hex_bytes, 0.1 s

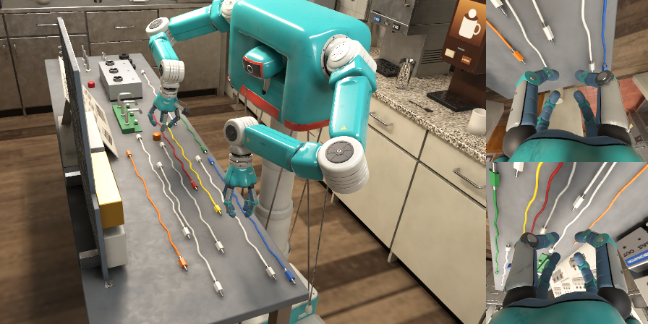R -236 719 1396, -19 97 13, -97 -17 -19, 36, tips 0 -25 123, 25 0 123, 0 25 123, -25 0 123. L 38 720 931, 3 97 -24, 65 16 75, 37, tips 0 25 123, 25 0 123, 0 -25 123, -25 0 123. Base. Camera 881, 3 52 85, 100 -6 0

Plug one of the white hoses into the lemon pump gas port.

8287FC8318117F0852B618008008008008008008008008008008008008777F78247F37F57C9B5A800800800800800800800800800800800800800800800
